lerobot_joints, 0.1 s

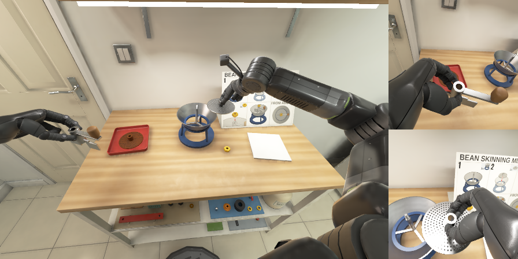R joints 89 67 -75 112 57 -76 96, 532 -319 228, 30 33 -89, 75 -67 0, 17, tips 15 32 123, 24 65 125, 6 63 125, -10 42 56, -22 42 51. L joints 93 71 -81 111 104 -45 47, 473 193 262, -7 -70 -71, -100 9 0, 17, tips 16 -31 124, 23 -64 125, 6 -63 124, -11 -43 56, -22 -42 51. Torso joints 312. Base. Head -20 41. Camera 84 -29 549, 69 -26 -68, -34 -94 1
{"right_j1.pos": 88.7, "right_j2.pos": 67.3, "right_j3.pos": -74.6, "right_j4.pos": 111.9, "right_j5.pos": 56.9, "right_j6.pos": -76.5, "right_j7.pos": 96.1, "right_grip.pos": 18, "right_thumb_x.pos": 15.2, "right_thumb_y.pos": 31.6, "right_thumb_z.pos": 123.5, "right_index_x.pos": 23.5, "right_index_y.pos": 64.7, "right_index_z.pos": 124.6, "right_middle_x.pos": 5.6, "right_middle_y.pos": 63.2, "right_middle_z.pos": 124.8, "right_ring_x.pos": -10.5, "right_ring_y.pos": 42.3, "right_ring_z.pos": 56.0, "right_little_x.pos": -22.1, "right_little_y.pos": 42.1, "right_little_z.pos": 50.8, "left_j1.pos": 93.1, "left_j2.pos": 71.2, "left_j3.pos": -81.0, "left_j4.pos": 111.1, "left_j5.pos": 103.9, "left_j6.pos": -44.9, "left_j7.pos": 47.4, "left_grip.pos": 18, "left_thumb_x.pos": 15.6, "left_thumb_y.pos": -31.4, "left_thumb_z.pos": 123.5, "left_index_x.pos": 23.4, "left_index_y.pos": -64.2, "left_index_z.pos": 124.9, "left_middle_x.pos": 6.3, "left_middle_y.pos": -63.1, "left_middle_z.pos": 124.5, "left_ring_x.pos": -10.5, "left_ring_y.pos": -42.9, "left_ring_z.pos": 56.2, "left_little_x.pos": -22.1, "left_little_y.pos": -42.0, "left_little_z.pos": 50.8, "t1.pos": 312.1, "forward.pos": 0.0, "left.pos": 0.0, "turn_left.pos": 0.0, "pan.pos": -19.8, "tilt.pos": 41.2}

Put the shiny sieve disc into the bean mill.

{"right_j1.pos": 89.9, "right_j2.pos": 59.3, "right_j3.pos": -73.4, "right_j4.pos": 105.1, "right_j5.pos": 60.0, "right_j6.pos": -74.5, "right_j7.pos": 88.3, "right_grip.pos": 3, "right_thumb_x.pos": 17.2, "right_thumb_y.pos": 49.4, "right_thumb_z.pos": 117.7, "right_index_x.pos": 22.4, "right_index_y.pos": 55.9, "right_index_z.pos": 122.1, "right_middle_x.pos": 5.3, "right_middle_y.pos": 53.4, "right_middle_z.pos": 120.6, "right_ring_x.pos": -10.7, "right_ring_y.pos": 42.5, "right_ring_z.pos": 55.8, "right_little_x.pos": -21.4, "right_little_y.pos": 41.3, "right_little_z.pos": 51.4, "left_j1.pos": 93.1, "left_j2.pos": 71.2, "left_j3.pos": -80.9, "left_j4.pos": 111.0, "left_j5.pos": 104.1, "left_j6.pos": -44.9, "left_j7.pos": 47.3, "left_grip.pos": 2, "left_thumb_x.pos": 19.5, "left_thumb_y.pos": -52.6, "left_thumb_z.pos": 115.4, "left_index_x.pos": 21.4, "left_index_y.pos": -49.9, "left_index_z.pos": 120.0, "left_middle_x.pos": 5.7, "left_middle_y.pos": -56.0, "left_middle_z.pos": 122.2, "left_ring_x.pos": -10.3, "left_ring_y.pos": -42.7, "left_ring_z.pos": 56.4, "left_little_x.pos": -21.5, "left_little_y.pos": -41.6, "left_little_z.pos": 50.9, "t1.pos": 312.2, "forward.pos": 0.1, "left.pos": 0.0, "turn_left.pos": 0.0, "pan.pos": -19.9, "tilt.pos": 41.2}
